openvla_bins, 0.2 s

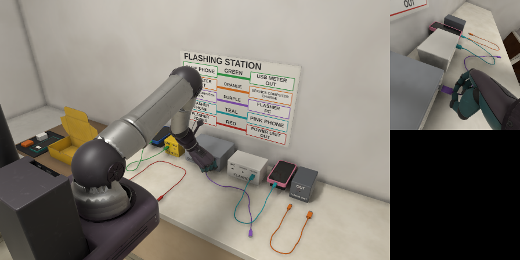R 57 169 1281, 11 67 74, 79 39 -47, 0, tips 18 39 106, 19 55 108, 6 45 64, -10 43 56, -22 42 51. Base. Camera 1723, -2 -88 -47

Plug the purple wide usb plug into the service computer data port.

129 126 129 128 128 128 0 128 128 128 128 128 128 128 128 128 128 128 128 128 128 128 128 128 128
